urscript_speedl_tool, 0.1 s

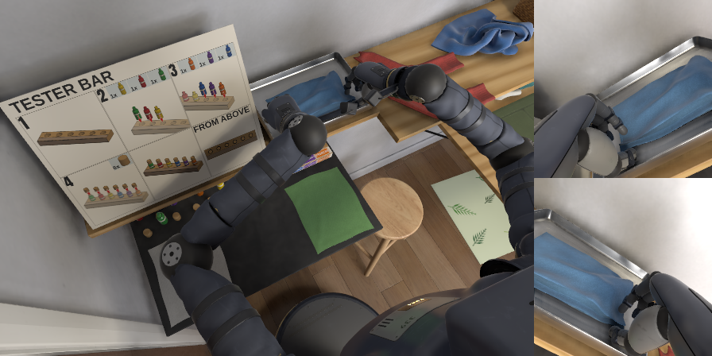R 212 691 556, -18 98 10, -44 -17 88, 11, tips 15 29 124, 15 65 125, 6 44 74, -10 40 66, -22 39 60. L 50 691 476, 6 97 23, 44 18 -88, 10, tips 15 -29 124, 15 -65 125, 7 -43 74, -10 -40 66, -22 -39 59. Base. Camera 1085, 0 90 43, 100 0 0

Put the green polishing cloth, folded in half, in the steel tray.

speedl(in_tool([0.005, 0.007, -0.035, 0.00, 0.00, 0.00]), a=5) # right
rq_move(227) # right
set_thumb([0.000, 0.000, 0.000]) # right
set_index([0.000, 0.000, 0.000]) # right
set_middle([0.000, 0.000, 0.000]) # right
set_ring([0.000, 0.000, 0.000]) # right
set_little([0.000, 0.000, 0.000]) # right
speedl(in_tool([0.007, -0.010, -0.037, 0.00, 0.00, 0.00]), a=5) # left
rq_move(227) # left
set_thumb([0.000, 0.000, 0.000]) # left
set_index([0.000, 0.000, 0.000]) # left
set_middle([0.000, 0.000, 0.000]) # left
set_ring([0.000, 0.000, 0.000]) # left
set_little([0.000, 0.000, 0.000]) # left
set_base([0.000, 0.000, 0.00])
